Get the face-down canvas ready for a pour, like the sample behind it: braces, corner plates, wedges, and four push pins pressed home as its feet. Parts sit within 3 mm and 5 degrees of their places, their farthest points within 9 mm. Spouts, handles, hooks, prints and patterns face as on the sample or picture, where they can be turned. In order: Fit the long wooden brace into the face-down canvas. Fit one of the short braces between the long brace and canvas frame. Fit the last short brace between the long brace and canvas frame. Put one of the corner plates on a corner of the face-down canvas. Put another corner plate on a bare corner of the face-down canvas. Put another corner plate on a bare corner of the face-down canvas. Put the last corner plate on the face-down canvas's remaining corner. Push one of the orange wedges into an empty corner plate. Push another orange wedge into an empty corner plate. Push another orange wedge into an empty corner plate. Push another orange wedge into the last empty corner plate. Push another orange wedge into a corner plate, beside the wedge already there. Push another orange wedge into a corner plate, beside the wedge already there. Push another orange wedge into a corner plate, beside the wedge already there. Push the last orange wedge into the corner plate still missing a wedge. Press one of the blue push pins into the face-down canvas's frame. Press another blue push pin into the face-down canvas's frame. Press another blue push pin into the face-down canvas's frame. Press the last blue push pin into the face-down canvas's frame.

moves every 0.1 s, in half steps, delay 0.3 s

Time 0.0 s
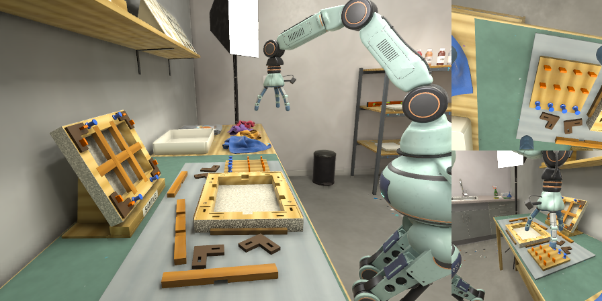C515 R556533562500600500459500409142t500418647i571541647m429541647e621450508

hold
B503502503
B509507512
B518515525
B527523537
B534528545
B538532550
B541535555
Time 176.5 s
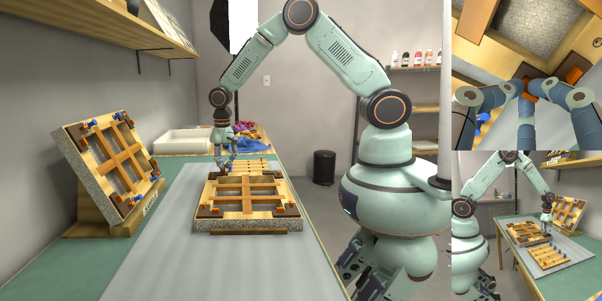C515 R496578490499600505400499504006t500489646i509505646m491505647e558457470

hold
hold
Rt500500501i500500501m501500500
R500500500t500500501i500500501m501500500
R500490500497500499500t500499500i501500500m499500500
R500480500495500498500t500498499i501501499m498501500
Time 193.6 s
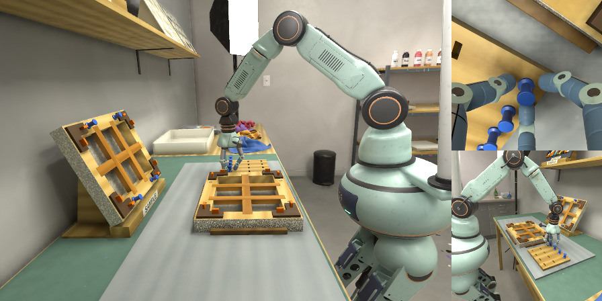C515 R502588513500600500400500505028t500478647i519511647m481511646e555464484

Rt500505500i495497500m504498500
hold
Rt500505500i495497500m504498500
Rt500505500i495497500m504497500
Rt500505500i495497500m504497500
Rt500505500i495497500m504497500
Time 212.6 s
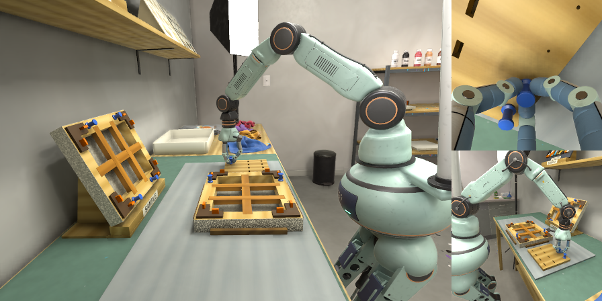C515 R503585536500600500400500505009t500487647i511506646m490506647e557468494

R482466409500512500500
R480474399500514500500
R478480396500516500500
R478484396497514499500
R479488397497514499500
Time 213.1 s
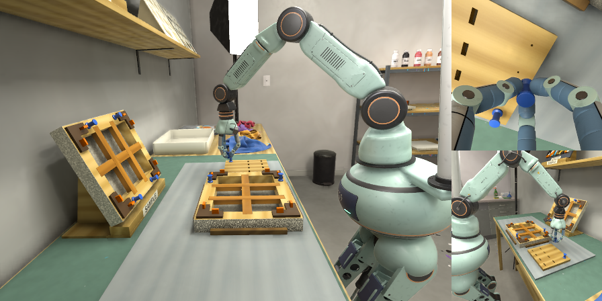C515 R499575519500600501401500514009t500487647i511506646m490506647e559461485

R480490395500516500500
R479492393500516500500
R479494393498514501500
R478496396498514501500
R478498396498514501500
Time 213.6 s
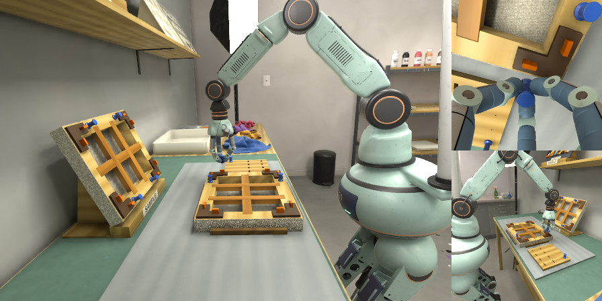C515 R494571490500600501404500528009t500487647i511506646m490506647e559456472

R477500394500516500500
R480502395500516500500
R480504395498514501500
R479508397498514501500
R480512399498514501500
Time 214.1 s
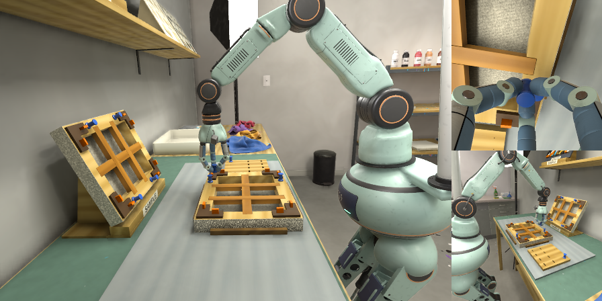C515 R487571458500600501410500543009t500487647i511506646m490506647e557457457

R483518411498512501500
R487522429500510500500
R491526458500506500500
R497526484498502501500
R498518496
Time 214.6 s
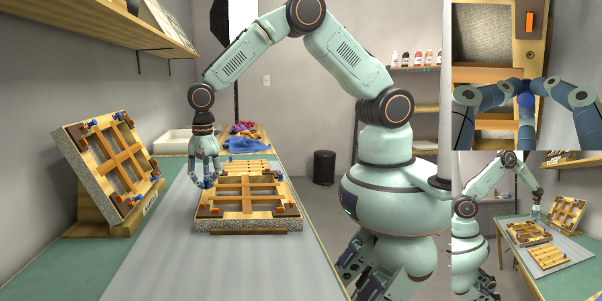C515 R482574434500600500415500553009t500487647i511506646m490506647e553461447

hold
hold
hold
R500506500i497498499m503498499
R500514500
R500516500
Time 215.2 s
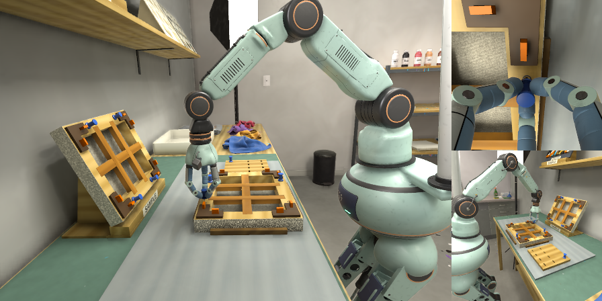C515 R481578430500600500416500554009t500487647i511506646m490506647e550464444

R501516502
R501516502
R500518500
R502522499
R502524499
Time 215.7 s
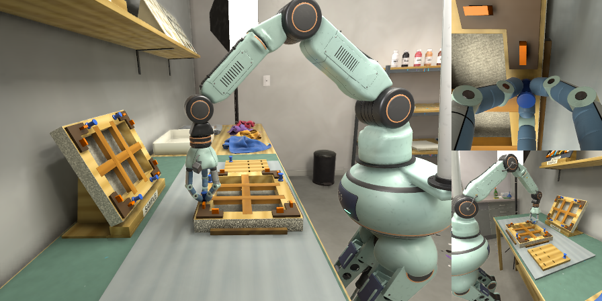C515 R481581430499600500416500554009t500487646i511506647m490506647e549466444

R504528498m504497498
R504528498
hold
hold
R502520499
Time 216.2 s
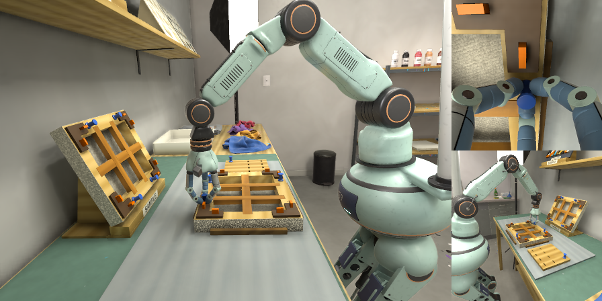C515 R481583430499600500416499554009t500487646i510506646m490506646e548467444

R502514499
R499504498
R499498498
R499498498
hold
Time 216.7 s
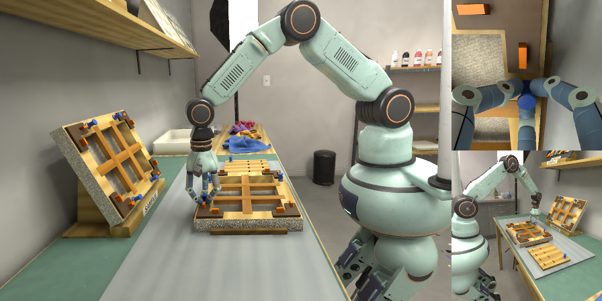C515 R481583430499600500416499554009t500487646i511506646m490506646e548467444

hold
R500498500t500501499i498499499m502499499
Rt500501500i499500500m500501500
R500496500t500498500i502501500m498501500
R500492500t500496500i504502500m496502500
R500486500t500491500i508505500m492504500
R500480500t500494500i507504500
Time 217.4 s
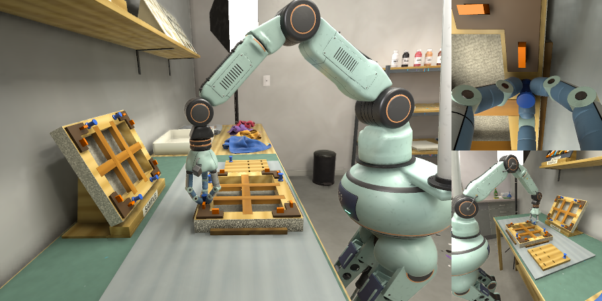C515 R481582430500600500416500554012t500486647i511507647m489507647e548466444

R500476500
R500476500
R500476500
R500478500
R500486500
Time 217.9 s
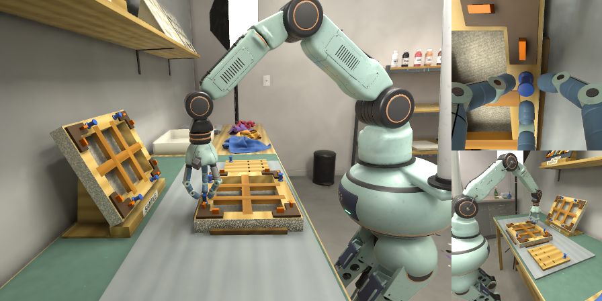C515 R481578430500600500416500554027t500478647i519511647m481511647e550464444

hold
hold
hold
R503488505
R504476518500498500500
R509472549500494500500
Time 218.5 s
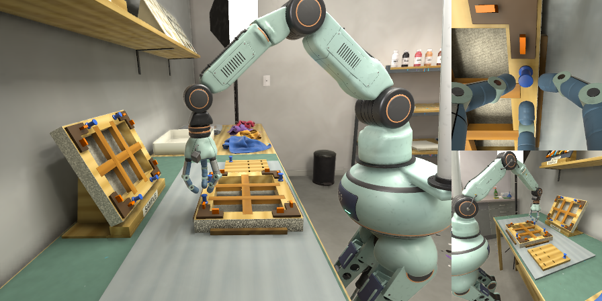C515 R481574430500600500416500554028t500478647i519511647m481511647e552462445

R514478577499490498500
R518484595499488498500
R519490603500488500500
R522494609502486499500
R521498607502486499500
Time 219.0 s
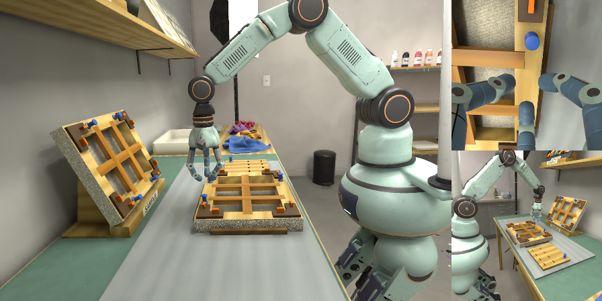C515 R484568445500600499413500549028t500478647i519511647m481511647e556457452

R519498608500486500500
R519502608500486500500
R519504608502486499500
R520506605502486499500
R521506607502486499500
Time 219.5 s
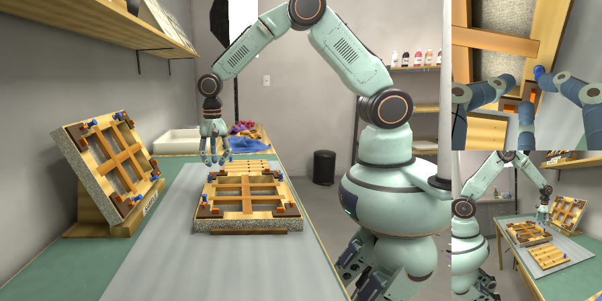C515 R489567472500600499407500538028t500478647i519511647m481511647e559455462

R521508607500486500500
R520510605500486500500
R519512608503488501500
R518514606503488501500
R519516608502486499500
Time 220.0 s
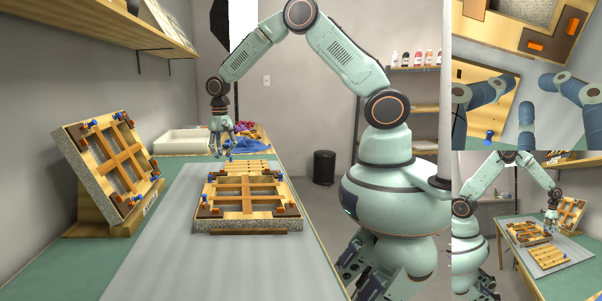C515 R495569502500600499403500525028t500478647i519511647m481511647e560456474

R520520605500486500500
R519524602500486500500
R519532597502488499500
R515540585503490501500
R509546553501494502500
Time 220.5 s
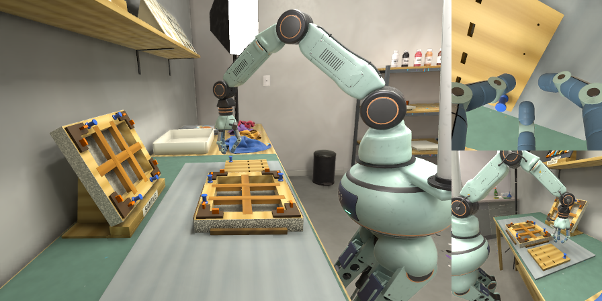C515 R500573531500600499401500512028t500478647i519511647m481511647e560462489

R505548524
R502542508502498499500
R500532500
R499518498
hold
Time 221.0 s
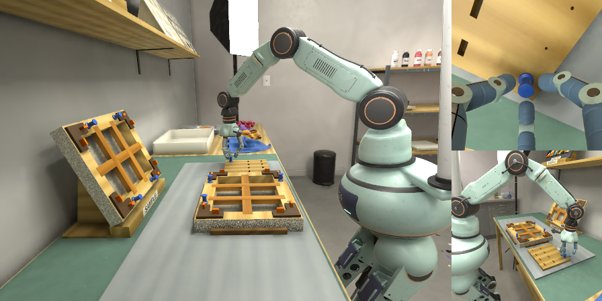C515 R503586547500600499400500505028t500478647i519511647m481511647e557473501

hold
Rt500505500i495497500m505497500
hold
Rt500505500i495497500m505497500
Rt500505500i495497500m505497500
Rt500505500i495497500m505497500
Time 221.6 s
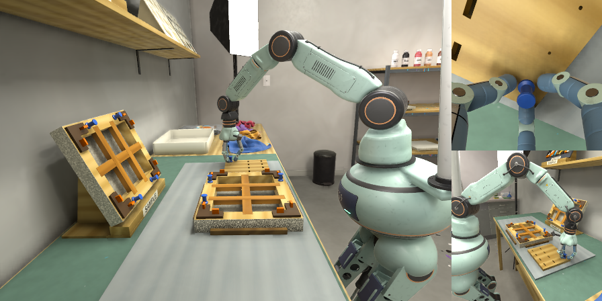C515 R503588547500600500400500505023t500481647i517510647m483510647e556475501

Rt500505500i495497500m506497500
Rt500505500i495497499m506497499
Rt500502499i496498498m504498498
Rt500503498i495497497m505497497
hold
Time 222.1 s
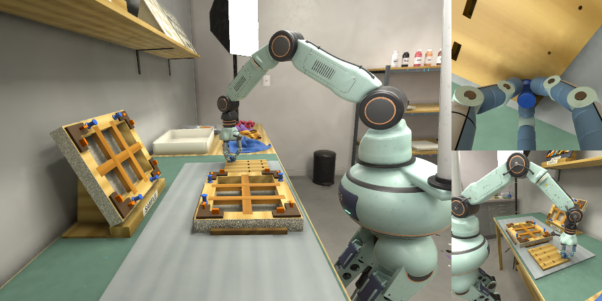C515 R503588547500600500400500505010t500487647i511506648m489506648e556474501

Ri496498497
Ri496498498
hold
R500498500
R500484500
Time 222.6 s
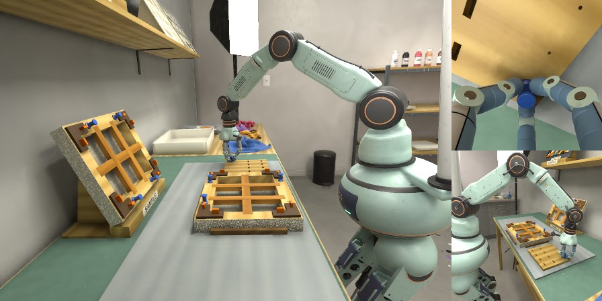C515 R503588547500600500400500505009t500487647i511506647m489506648e556474501

R501470497
R508458483500502500500
R512454464500506500500
R520460438500508500500
R527466415500510500500
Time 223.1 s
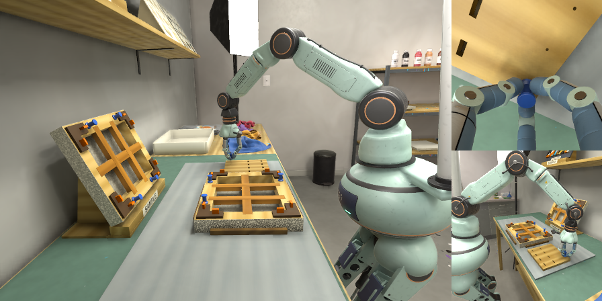C515 R504582546500600500400500506009t500487647i511506647m489506648e558470499

R531474406500512500500
R533478401499512498500
R533482401499512498500
R531486402497512499500
R533490401497512499500
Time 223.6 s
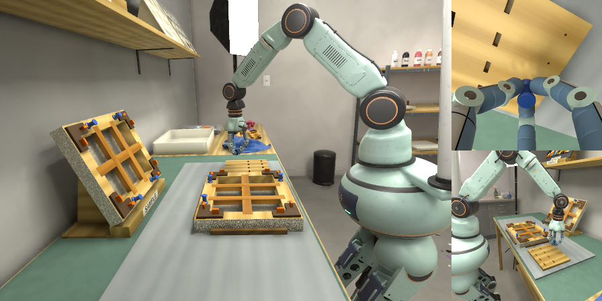C515 R511574523500600501401500515009t500487647i511506647m489506648e566455485

R533490401500512500500
R531492402500512500500
R531494402497512499500
R532496403497512499500
R531496402499514498500
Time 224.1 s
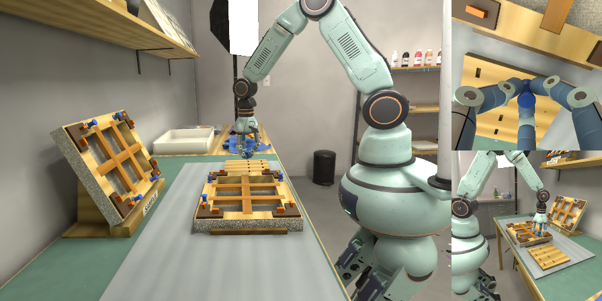C515 R519571499499600501403499526009t500487647i511506647m489506648e573447473

R533498401499514498500
R531498402498512501500
R531500402498512501500
R531502402497512499500
R531504402497512499500
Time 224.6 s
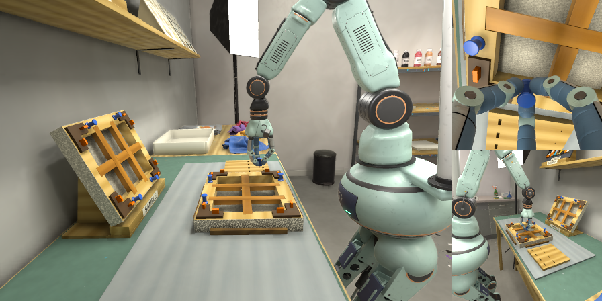C515 R528570472500600501407500538009t500487647i511506647m489506648e581441462

R531506400500512500500
R532510399500512500500
R531516402497512499500
R526520418497510499500
R519524436497508499500m504496497
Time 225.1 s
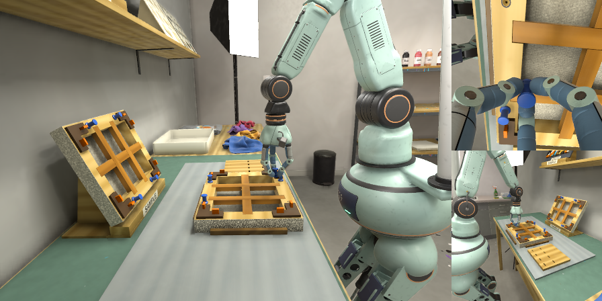C515 R537571444499600501412499548009t500487647i511506647m489506648e587438454

R510528460
R506528484
R501518497
R500506500500502500500
hold
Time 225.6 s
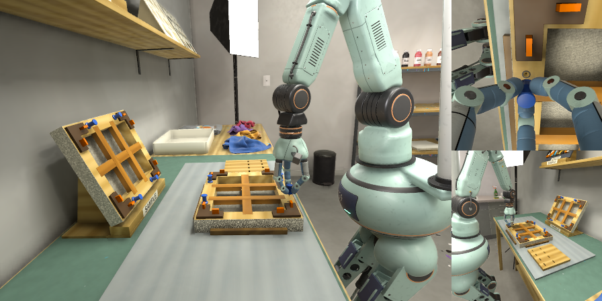C515 R543577427500600500416500554009t500487647i511506647m489506647e583440446

hold
R498506501
R498512501
R500516500
R500516500
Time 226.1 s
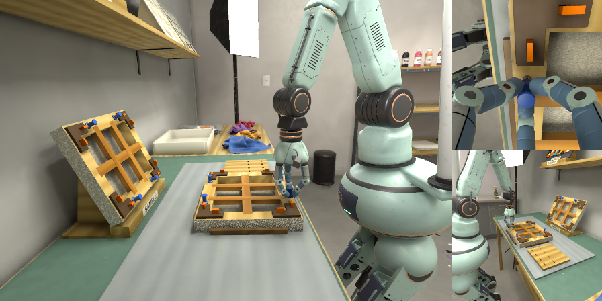C515 R543579427500600500416500555009t500487647i511506647m489505647e581441445

R500516500
R500518500
R500520500
R500524500i498499499m504498498
R500528500i497498498m505498498
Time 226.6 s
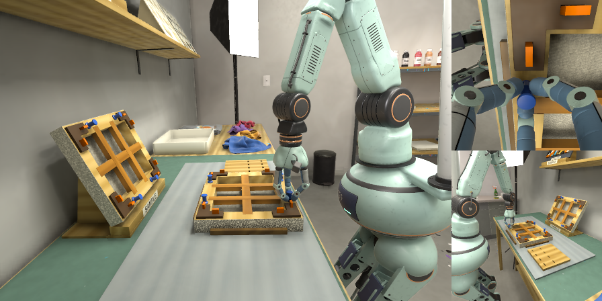C515 R542582427500600500416500555008t500488647i510506646m489505646e578443444

R500528500
R500528500
hold
R500520500
R500512500
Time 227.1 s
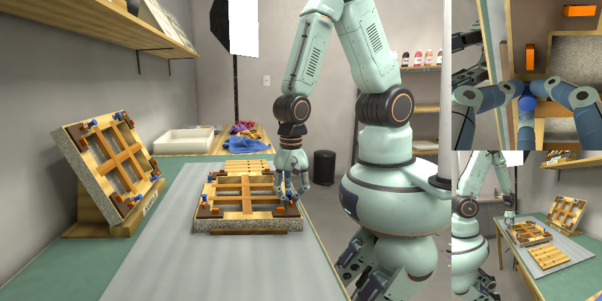C515 R543584427500600500416500555009t500488646i510507646m489506646e577443444

R498504501
R498498501
R500498500
hold
hold
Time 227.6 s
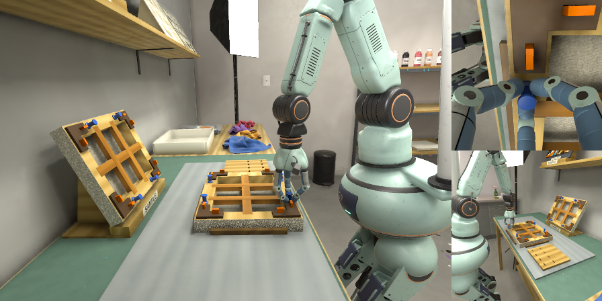C515 R543583427500600500416500555009t500488647i511506646m489506647e578443444

R500498500t500502499i497498499m504498499
Rt500501500i499500500m501499500
R500496500t500499500i501501500m499501500
R500494500t500497500i503502500m497502500
R500486500t500495499i504502499m496502499
R500480500t500492500i507504500m493504500
R500476500m495504500
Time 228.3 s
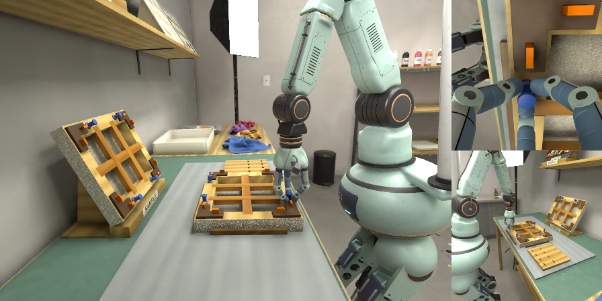C515 R543583427500600500416500555011t500487647i511507647m488506647e578443444

R500476500
R500474500
R500478500
R500488500
hold
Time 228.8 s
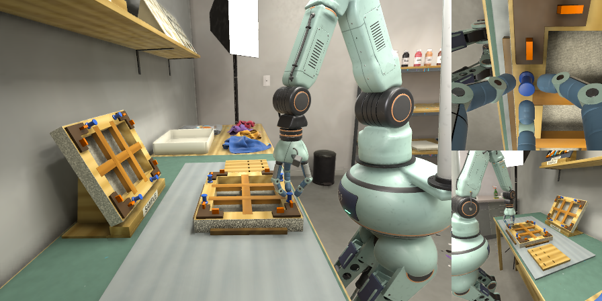C515 R543577427500600500416500555028t500478647i519511647m482511647e584440447

hold
R499486503t500495500i505503500m495502500
R498470510t500483500i515508500m485508500
R495458531t500475500i522512500m478512500
R488452554
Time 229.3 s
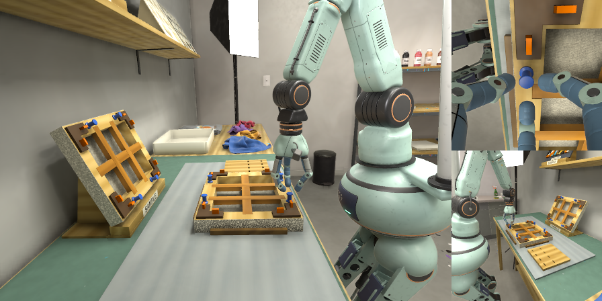C515 R543574427500600500416500555029t500478647i519511647m481511647e587439448

R482456575t500490499
R480464589
R479472593
R479478593
R477482597
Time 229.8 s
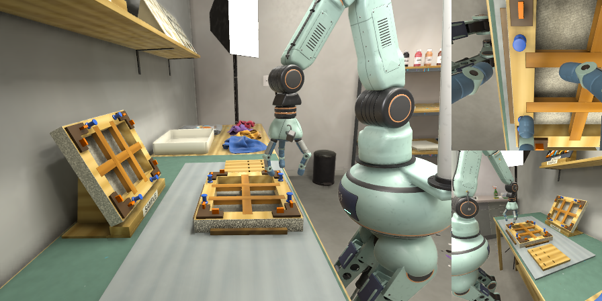C515 R540563438500600500416500555077t500453647i540523647m460523647e595435453

R478484599
R478486599
R478490599
R478492599
R478494599
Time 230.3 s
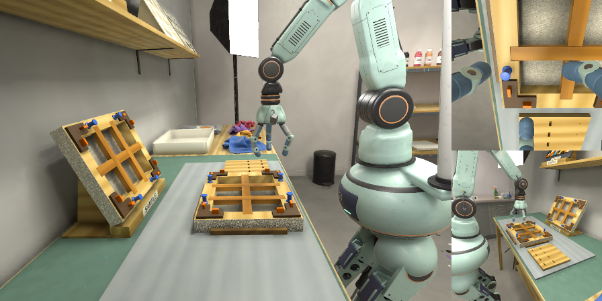C515 R534557464500600499416500555080t500452646i542524647m459524647e597435458

R478498599500500500500
R477500601
R477502601
R478504599
R480510591
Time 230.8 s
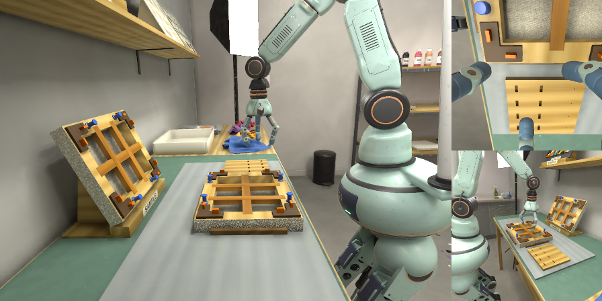C515 R528554491500600499416500555080t500452646i542524647m459524647e590437464

R482516581
R488520559
R492520535
R495512513
hold
